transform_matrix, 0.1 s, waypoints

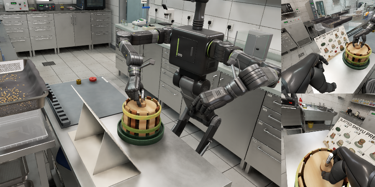R 503 122 176, -19 33 -93, 86 51 0, 23, tips 16 21 124, 16 72 125, 6 45 63, -10 43 56, -22 42 51. L 481 462 292, -18 -39 -90, -91 42 0, 43, tips 15 -7 124, 15 -87 125, 6 -44 74, -10 -40 66, -22 -39 60. Base. Camera 1166 912 741, -57 -69 -45, -78 62 5
right matrix: -0.470 0.861 -0.193 0.503 0.797 0.508 0.326 0.122 0.379 -0.001 -0.925 0.176; gripper: 0.023; thumb: 0.016 0.021 0.124; index: 0.016 0.072 0.125; middle: 0.006 0.045 0.063; ring: -0.010 0.043 0.056; little: -0.022 0.042 0.051
left matrix: -0.381 -0.907 -0.177 0.481 -0.821 0.421 -0.387 0.462 0.426 -0.002 -0.905 0.292; gripper: 0.043; thumb: 0.015 -0.007 0.124; index: 0.015 -0.087 0.125; middle: 0.006 -0.044 0.074; ring: -0.010 -0.040 0.066; little: -0.022 -0.039 0.060
base: 0.000 0.000 0.000

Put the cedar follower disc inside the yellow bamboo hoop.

right matrix: -0.465 0.866 -0.184 0.503 0.803 0.500 0.325 0.122 0.373 0.004 -0.928 0.176; gripper: 0.022; thumb: 0.016 0.020 0.124; middle: 0.006 0.044 0.063; ring: -0.011 0.043 0.055
left matrix: -0.375 -0.910 -0.173 0.481 -0.824 0.414 -0.387 0.461 0.424 -0.002 -0.906 0.292; ring: -0.010 -0.040 0.065; little: -0.021 -0.039 0.060
base: 0.000 0.001 -0.001
